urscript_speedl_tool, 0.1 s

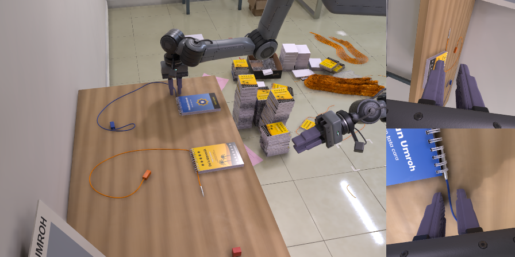R -76 816 1160, 0 100 0, -98 0 -18, 20. L 292 720 755, -90 34 -28, -33 -94 -10, 20. Base. Camera 830, -1 66 75, 100 1 0

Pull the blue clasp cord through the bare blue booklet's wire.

speedl(in_tool([0.000, 0.000, 0.000, 0.00, 0.00, 0.00]), a=5) # right
rq_move(255) # right
speedl(in_tool([0.000, 0.000, 0.000, 0.00, 0.00, 0.00]), a=5) # left
rq_move(200) # left
set_base([0.000, 0.000, 0.00])
